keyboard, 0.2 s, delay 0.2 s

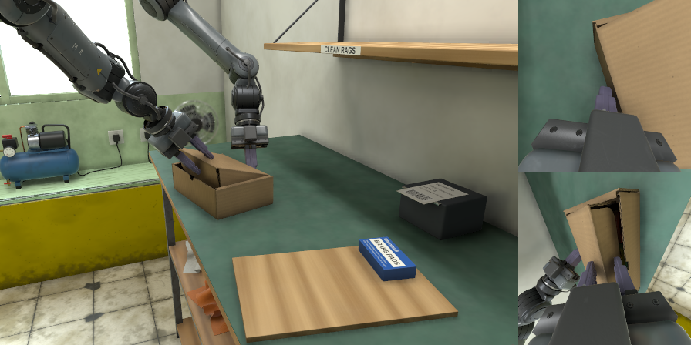R -139 274 882, 54 76 36, -63 65 -43, 35. L -22 335 967, 8 86 -51, -99 1 -14, 0. Base. Camera 378, 0 32 95, 100 1 0

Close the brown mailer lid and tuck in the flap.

R> s1 k1 j2 x1
